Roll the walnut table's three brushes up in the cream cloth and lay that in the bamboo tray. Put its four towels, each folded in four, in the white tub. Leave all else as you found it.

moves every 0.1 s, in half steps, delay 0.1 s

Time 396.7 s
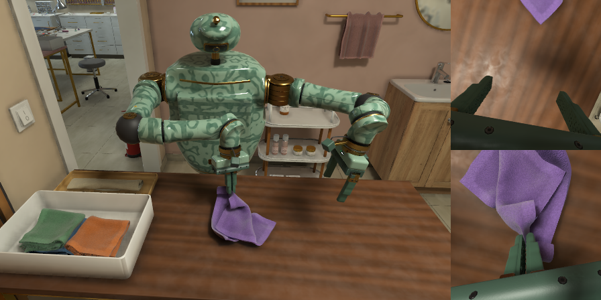C531 R505652439502598482407496462004e431596445 L577630417479598501497498600100e621593479

R511514523501528498500
R514516527501532498500
R512514526499532497500e520500501
R511516528499530497500
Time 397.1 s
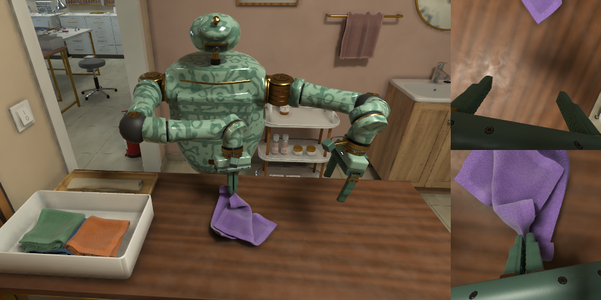C531 R507655443501598482402497480004e435596445 L577630417479598501497498600100e621593479

R513518529501532498500
R517520533502534496500
R521524535501534494500
R520528537499534493500
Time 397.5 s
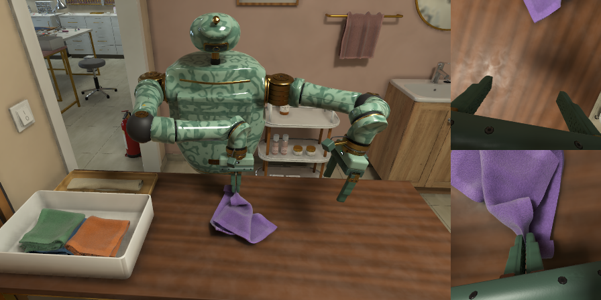C531 R510659449499598483400499504004e441596446 L577630417479598501497498600100e620593479

R519526534498532495512
R512514521500520496500
R505504509501508498500
hold
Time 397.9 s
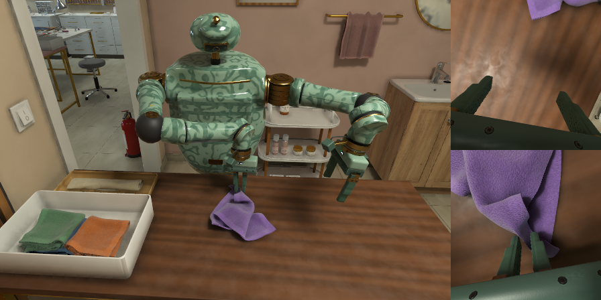C531 R513664455499598482403503522016e445596447 L577630417479598501497498600100e621593479

R500500500500500500516
R500498500
R499494502500498500504
R498474499502494501500
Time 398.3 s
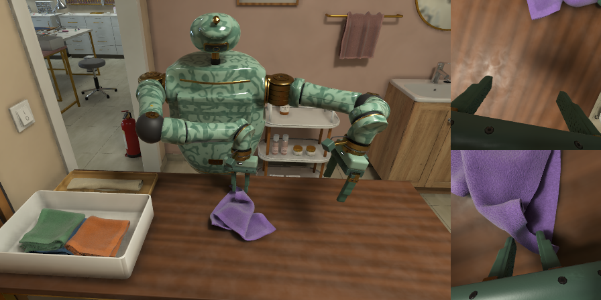C531 R513664455499598482403503522036e445596447 L577630417479598501497498600100e621593479

R497454496504492502504e490478497
R497442496506490501500
R496444494506486501500
R491460487504478502500
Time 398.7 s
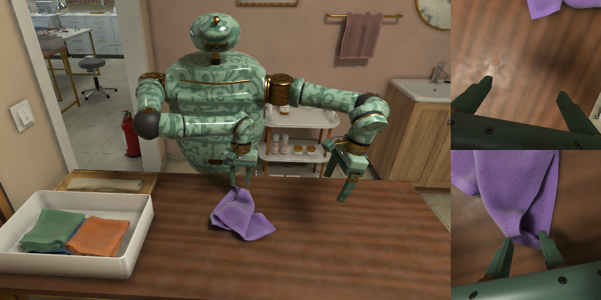C531 R513654454499599486401502516040e442590446 L577630417479598501497498600100e621593479

R484476479504470502500
R482482478504466502500
R480484477504466502500
R482484478504466502500e474514498
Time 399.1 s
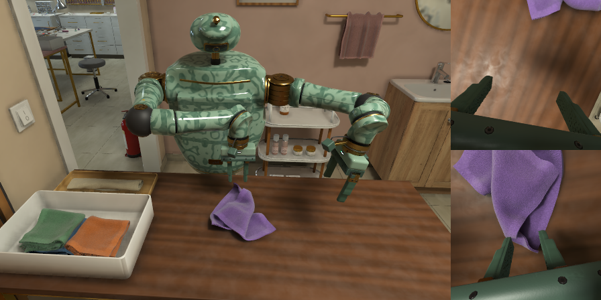C531 R509648450501599488400500494040e437591445 L577630417479598501497498600100e621593479

R483484476505464503500e480516499
R483484476505464503500e480512499
R481484475503466504500e482508500
R480484477503466504500
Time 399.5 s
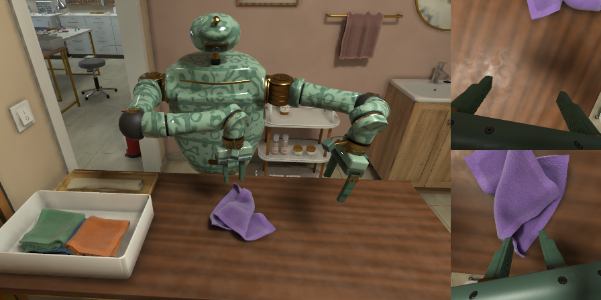C531 R506645444502600493405499468040e432593445 L577630417479598501497498600100e621593479

R482484478504466502500
R482484478504466502500
R481484475504466502500
R481484475504466502500
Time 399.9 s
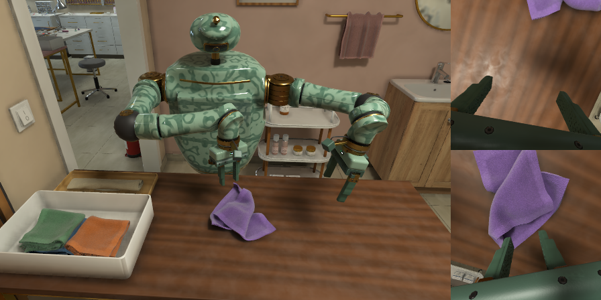C531 R502642439501600496417499445040e429594445 L577630417479598501497498600100e621593479

R482484478504464502500
R482484478504464502500
R482484478504466502500e496508500
R483492471502466501500e497516501
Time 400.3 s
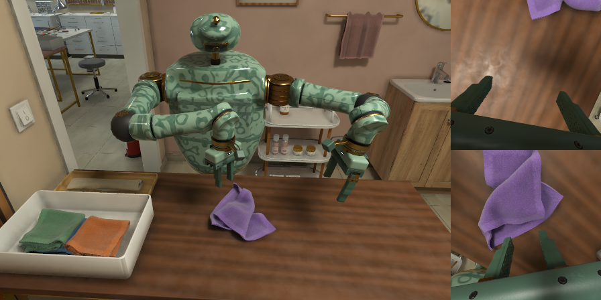C531 R498638434501600499434500425040e427595445 L577630417479598501497498600100e621593479

R485500468500464500500e499520502
R486504466499464502500e504522502
R487506467499464502500e504522502
R489506468500464500500
